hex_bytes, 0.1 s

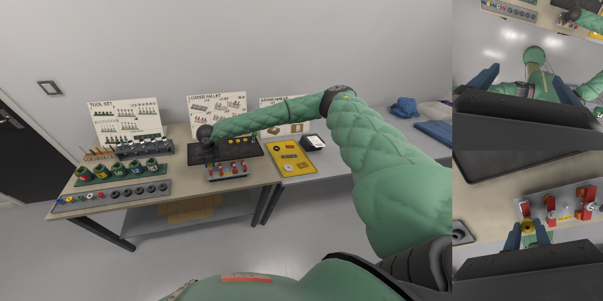R -85 631 516, 0 100 0, 98 0 18, 28. L -318 -129 225, 0 100 0, 98 0 17, 110. Base. Head -10 45. Camera 741, 0 71 70, 100 0 0

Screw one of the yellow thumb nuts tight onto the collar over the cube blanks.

7FF7FF80F800800800FFF800800800800800800000800800800800800
